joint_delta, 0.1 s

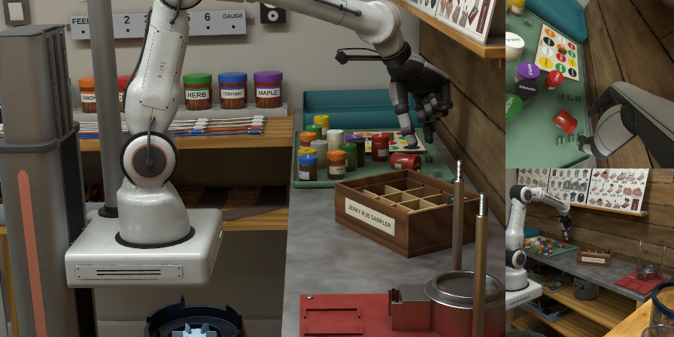R joints -12 8 101 9 46 -72, 639 168 89, 16 -20 -97, 58 81 -7, 31, tips 22 30 177, 21 103 178, 9 62 105, -14 57 94, -31 55 85. Torso joints 368. Base. Camera 410 -1591 509, -8 96 -26, 100 7 -4

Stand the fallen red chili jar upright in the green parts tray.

R478516498440507556501t500500500i500500500m500500500r500500500l500500500 B500500500
